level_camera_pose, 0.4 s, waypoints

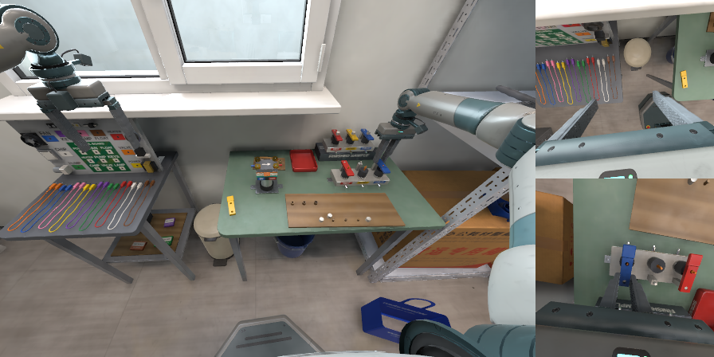R 494 497 615, 0 100 0, -100 0 -3, 23. L -460 299 437, 0 100 0, 99 0 12, 128. Base. Camera 592, 0 71 71, 100 0 0
R623624404500600500400500497023 L385575359500600500599500512128 B500500500

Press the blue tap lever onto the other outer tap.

R623626404500600500400500497000
